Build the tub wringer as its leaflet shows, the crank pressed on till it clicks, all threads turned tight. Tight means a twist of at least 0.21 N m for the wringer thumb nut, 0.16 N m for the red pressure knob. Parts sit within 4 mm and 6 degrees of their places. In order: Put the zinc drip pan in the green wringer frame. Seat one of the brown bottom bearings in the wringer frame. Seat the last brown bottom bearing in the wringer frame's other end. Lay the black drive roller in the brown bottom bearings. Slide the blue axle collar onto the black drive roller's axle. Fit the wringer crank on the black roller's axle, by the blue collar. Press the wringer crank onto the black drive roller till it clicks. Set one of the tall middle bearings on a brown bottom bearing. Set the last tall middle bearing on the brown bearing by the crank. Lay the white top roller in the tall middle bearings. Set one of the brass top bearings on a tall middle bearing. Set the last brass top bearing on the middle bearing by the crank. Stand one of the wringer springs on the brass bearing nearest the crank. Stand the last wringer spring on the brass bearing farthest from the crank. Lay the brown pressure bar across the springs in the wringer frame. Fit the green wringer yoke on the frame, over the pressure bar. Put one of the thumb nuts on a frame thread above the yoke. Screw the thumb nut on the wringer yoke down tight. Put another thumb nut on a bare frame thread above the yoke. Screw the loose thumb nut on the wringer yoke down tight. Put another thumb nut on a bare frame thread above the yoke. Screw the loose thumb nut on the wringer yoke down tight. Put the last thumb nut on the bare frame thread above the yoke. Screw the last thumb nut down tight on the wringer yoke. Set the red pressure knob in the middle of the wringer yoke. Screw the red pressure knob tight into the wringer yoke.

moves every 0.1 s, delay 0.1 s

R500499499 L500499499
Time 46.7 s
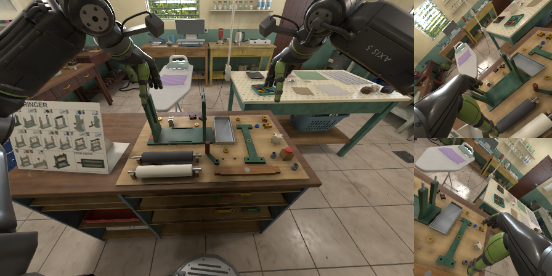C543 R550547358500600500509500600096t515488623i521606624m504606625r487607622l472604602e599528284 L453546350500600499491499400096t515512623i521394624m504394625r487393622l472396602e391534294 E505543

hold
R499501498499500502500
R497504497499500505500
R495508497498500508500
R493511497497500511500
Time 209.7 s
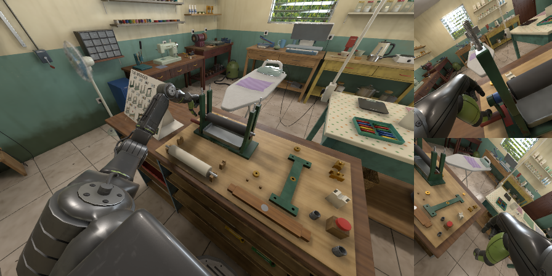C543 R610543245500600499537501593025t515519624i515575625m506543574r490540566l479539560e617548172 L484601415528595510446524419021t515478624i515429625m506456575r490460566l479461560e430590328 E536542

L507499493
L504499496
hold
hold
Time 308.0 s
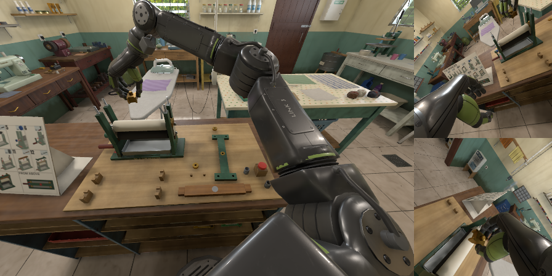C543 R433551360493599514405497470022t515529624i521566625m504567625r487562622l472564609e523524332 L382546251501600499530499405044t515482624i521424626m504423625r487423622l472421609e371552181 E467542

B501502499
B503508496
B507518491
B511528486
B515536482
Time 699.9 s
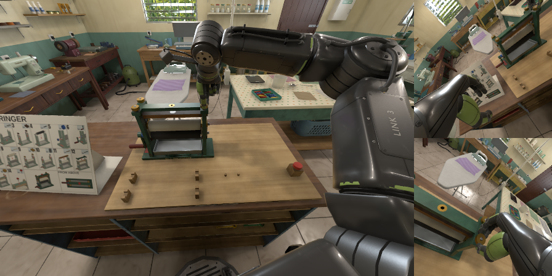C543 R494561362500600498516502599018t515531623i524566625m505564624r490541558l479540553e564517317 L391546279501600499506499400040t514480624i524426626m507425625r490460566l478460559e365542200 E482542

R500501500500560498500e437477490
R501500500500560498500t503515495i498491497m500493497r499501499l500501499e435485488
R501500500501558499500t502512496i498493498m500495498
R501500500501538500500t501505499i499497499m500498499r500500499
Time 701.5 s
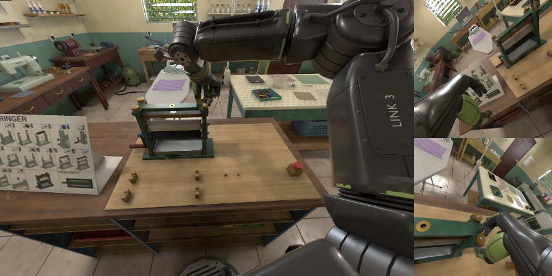C543 R494561362501600499537501593031t514524624i524570625m506569625r490540562l478541556e557507312 L391546279501600499506499400040t514480624i524426626m507425625r490460566l478460559e365542201 E482542

R502499500500443501500r500500502
R502498500500447501500r500500502l501500501
R503499500500450501500r500501502l501499502e526527504
R502499501500452501500l501499501
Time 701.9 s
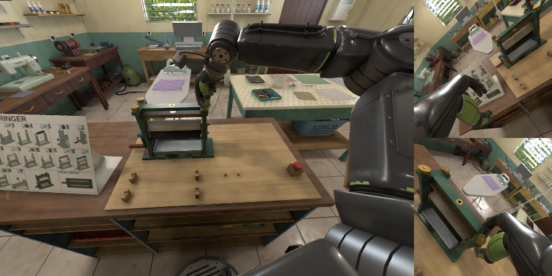C543 R494561362502600499456502590031t514524625i523570625m507570626r490540564l478541558e576516312 L391546279501600499506499400040t514480624i524426626m507425625r490460566l478460559e365542201 E482542

R501499501500452501500e505541515
R501500501500451501500t501506500i500497501m500495500l500499500e492551522
R503500501499448500500e478550523
R502500501499447500500t500506500i500495500m500494500
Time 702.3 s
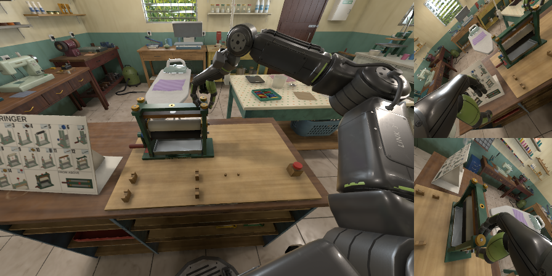C543 R494561362501600500407501538029t515525625i523569625m507569626r490540566l479539559e579532318 L391546279501600499506499400040t514480624i524426626m507425625r490460566l478460559e365542201 E482542

R501501500499462501500t500503499i500498499m500498499
R501500498500484501500t501511496i499494498m500494497r500500498l501500499e486506506
Rt502519493i499491497m499492496r500500497l501500497
Rt502520493i499490497
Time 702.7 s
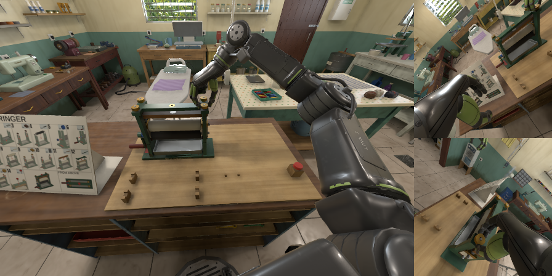C543 R495561362500600499401500485020t515530624i523566625m506564625r490540565l479539559e569541323 L391546279501600499506499400040t514480624i524426626m507425625r490460566l478460559e365542200 E482542

Rt502521493i499489497m500491497r500500497l501500497
R501498498t503520493i499488496m500491496r500500497
R501498498500501499500l501501498
R501498497500518499500t503518494i499489497r500500497l500500498
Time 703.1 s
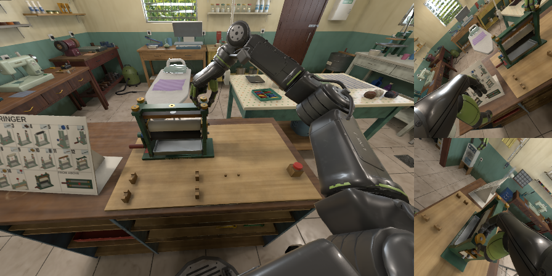C543 R495561362500600499401500485018t514532623i524566625m506564625r490540561l479539555e569542323 L391546279501600499506499400040t514480624i524426626m507425625r490460566l478460559e365542200 E482542

R501499497500539499500
R501499496500551500500t504518494i498491498m500493498r500501497l500500498
R501499497500553500500
R500499497500553500500t505516495l500501499e509482492
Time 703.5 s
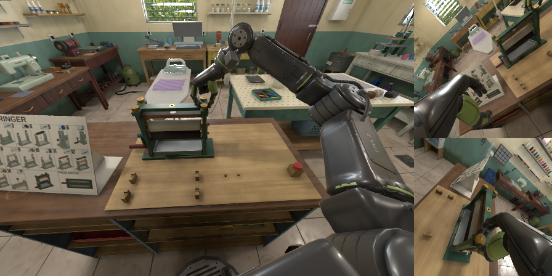C543 R495562362502600499405502531018t513532623i524565625m506564624r490540558l479539553e577540320 L391546279501600499506499400040t514480624i524426626m507425625r490460566l478460559e365542200 E482542

R499499497500552500500t505515495m500492497r499501499l500501499
R499500497501553500500t505514495i499491497
R499500498501556500500m500493497r500501499l500501499
R499500498500559500500t505514496r500501499l500501499e461476506
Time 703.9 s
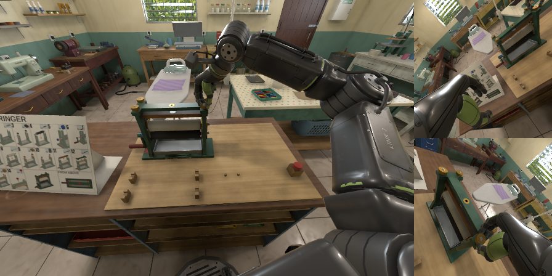C543 R494561362501600498454502589018t514532623i524566625m506564625r490542557l478540552e576532319 L391546279501600499506499400040t514480624i524426626m507425625r490460566l478460559e365542200 E482542

R498500498500560499500t504516495
R498500498500560499500t504518494i498490497m499492497r500501499e447468499
R498501499500560499500e443456488
R499501499501561498500t505519494i498489497e437456481
